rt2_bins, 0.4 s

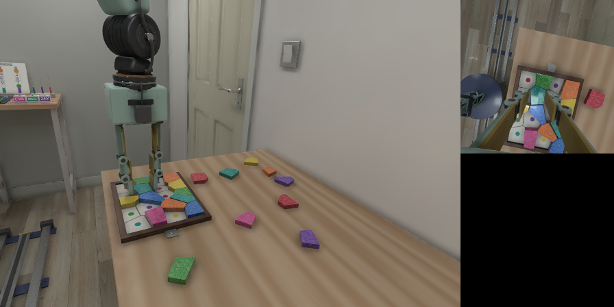R 560 320 40, 0 0 -100, 100 7 0, 46. Camera 470 -277 356, 47 81 -37, 88 -48 7

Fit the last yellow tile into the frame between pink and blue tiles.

0 147 132 151 128 128 149 172
